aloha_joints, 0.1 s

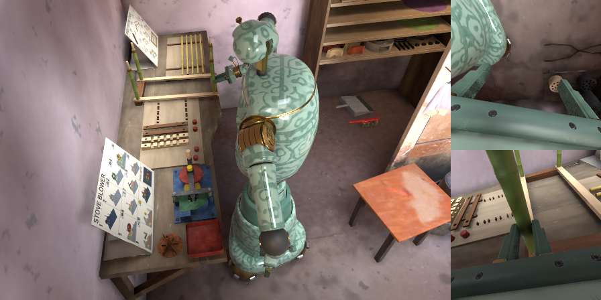R joints 17 98 -85 97 -85 -64 22, 328 -552 926, 93 17 -33, 18 -98 0, 21. L joints -24 62 -67 97 -14 -36 103, -22 361 636, 6 -4 -100, 8 100 -4, 110. Torso joints 376. Base. Camera 29 989 2020, 12 -67 -73, -99 -12 -4
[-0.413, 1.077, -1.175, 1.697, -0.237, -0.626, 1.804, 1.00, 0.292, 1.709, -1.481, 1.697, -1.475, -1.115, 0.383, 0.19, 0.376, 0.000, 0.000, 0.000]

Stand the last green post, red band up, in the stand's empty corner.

[-0.413, 1.077, -1.175, 1.697, -0.237, -0.626, 1.804, 1.00, 0.291, 1.698, -1.480, 1.689, -1.474, -1.115, 0.379, 0.00, 0.376, 0.000, 0.000, 0.000]
